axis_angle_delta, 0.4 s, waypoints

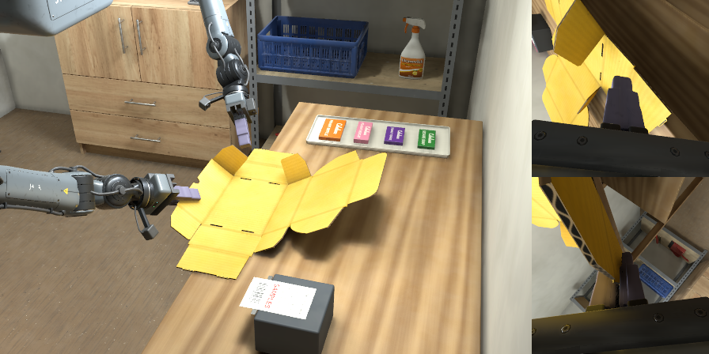R 290 -10 38, 50 74 -44, -66 1 -75, 7. L 327 250 49, 39 -71 -59, -2 63 -77, 0. Base. Camera 806 -1051 784, -26 81 -52, 95 30 -2

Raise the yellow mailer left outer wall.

right position: 0.0 0.0 -0.1; rotation: -0.73 0.60 0.32 0.9; gripper: 0.0
left position: 1.0 7.9 -3.8; rotation: -0.33 -0.67 0.66 1.5; gripper: 0.0
base: 0.0 0.0 0.0
